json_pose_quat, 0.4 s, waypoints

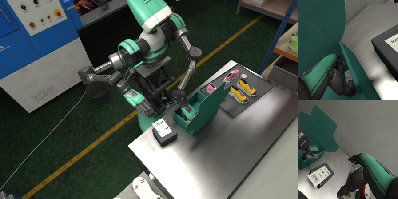R 422 -420 1202, 25 4 -97, 95 18 25, 96, tips 15 -12 123, 21 106 124, 4 106 125, -13 107 122, -28 104 102. L 544 -188 931, -1 0 -100, -100 2 1, 31, tips 16 -15 107, 16 -78 108, 6 -44 74, -9 -40 66, -21 -39 60. Base. Camera 941 -730 2065, -50 34 -79, 66 74 -10
{"right": {"position": [0.422, -0.420, 1.202], "rotation": [0.081, 0.634, 0.763, 0.096], "gripper": 0.096, "thumb": [0.015, -0.012, 0.123], "index": [0.021, 0.106, 0.124], "middle": [0.004, 0.106, 0.125], "ring": [-0.013, 0.107, 0.122], "little": [-0.028, 0.104, 0.102]}, "left": {"position": [0.544, -0.188, 0.931], "rotation": [0.002, 0.700, -0.714, -0.003], "gripper": 0.031, "thumb": [0.016, -0.015, 0.107], "index": [0.016, -0.078, 0.108], "middle": [0.006, -0.044, 0.074], "ring": [-0.009, -0.040, 0.066], "little": [-0.021, -0.039, 0.060]}, "base": [0.000, 0.000, 0.000]}

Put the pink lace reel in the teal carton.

{"right": {"position": [0.421, -0.420, 1.203]}, "left": {"position": [0.518, -0.173, 1.037], "rotation": [0.002, 0.700, -0.714, -0.004], "thumb": [0.016, -0.015, 0.108]}}
